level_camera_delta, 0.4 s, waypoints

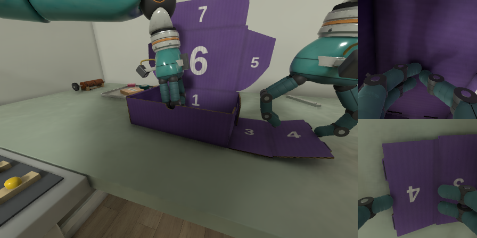R 215 124 225, -9 99 5, -90 -10 43, 54, tips 0 -39 132, 12 33 132, -12 33 132. L 2 133 315, 19 98 -8, 31 2 95, 0, tips 0 11 146, 12 -3 146, -12 -8 147. Base. Head 13 25. Camera 955, 0 42 91, 100 0 0

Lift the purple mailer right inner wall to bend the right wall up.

R481474510500500500490t500510497i500500499m500500500 L499508500499500500508t500504502i500492504m500500500
